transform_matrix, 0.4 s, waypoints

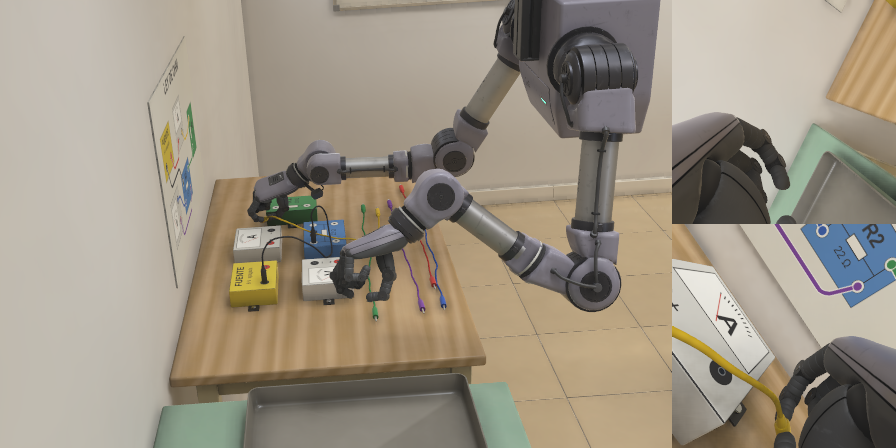R 660 -358 36, 28 -24 -93, 95 20 24, 0, tips 15 35 108, 22 55 110, 5 45 63, -12 42 56, -27 39 52. L 460 362 205, 21 37 -90, -96 24 -12, 10, tips 15 -29 108, 22 -64 109, 5 -44 74, -11 -40 66, -27 -38 59. Base. Camera 505 1578 918, -1 -91 -42, -100 4 -6
right matrix: -0.125 0.952 0.280 0.660 0.950 0.197 -0.244 -0.358 -0.287 0.235 -0.929 0.036; gripper: 0.000; thumb: 0.015 0.035 0.108; index: 0.022 0.055 0.110; middle: 0.005 0.045 0.063; ring: -0.012 0.042 0.056; little: -0.027 0.039 0.052
left matrix: -0.175 -0.962 0.209 0.460 -0.894 0.244 0.375 0.362 -0.412 -0.121 -0.903 0.205; gripper: 0.010; thumb: 0.015 -0.029 0.108; index: 0.022 -0.064 0.109; middle: 0.005 -0.044 0.074; ring: -0.011 -0.040 0.066; little: -0.027 -0.038 0.059
base: 0.000 0.000 0.000

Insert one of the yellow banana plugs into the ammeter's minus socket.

right matrix: 0.108 0.966 0.234 0.659 0.994 -0.110 -0.005 -0.349 0.021 0.233 -0.972 0.076; thumb: 0.018 0.051 0.100; index: 0.021 0.039 0.099; middle: 0.005 0.045 0.062; little: -0.027 0.040 0.051
left gripper: 0.011; thumb: 0.014 -0.028 0.108; index: 0.023 -0.065 0.109; ring: -0.012 -0.040 0.065
